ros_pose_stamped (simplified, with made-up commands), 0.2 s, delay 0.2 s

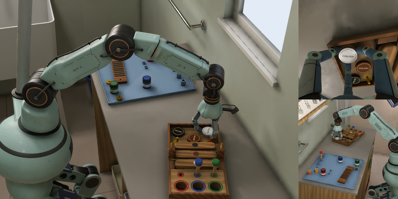R 549 -253 35, 0 0 -100, -87 -50 0, 48, tips 0 -33 146, 28 15 146, -27 16 146. Base. Camera -55 -1416 1189, 24 75 -61, 95 -30 0
pose: {position: {x: 0.5493, y: -0.2527, z: 0.0351}, orientation: {x: -0.866, y: 0.499, z: 0.000, w: 0.001}}
gripper: {position: 0.0479}
thumb: {thumb_x: 0.0000, thumb_y: -0.0326, thumb_z: 0.1461}
index: {index_x: 0.0279, index_y: 0.0149, index_z: 0.1457}
middle: {middle_x: -0.0275, middle_y: 0.0157, middle_z: 0.1462}
base: {forward: 0.0000, left: 0.0000, turn_left: 0.000}

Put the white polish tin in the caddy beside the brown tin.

pose: {position: {x: 0.5399, y: -0.2403, z: 0.0699}, orientation: {x: -0.877, y: 0.480, z: 0.000, w: 0.001}}
gripper: {position: 0.0506}
thumb: {thumb_x: 0.0000, thumb_y: -0.0337, thumb_z: 0.1461}
index: {index_x: 0.0287, index_y: 0.0155, index_z: 0.1457}
middle: {middle_x: -0.0289, middle_y: 0.0169, middle_z: 0.1462}
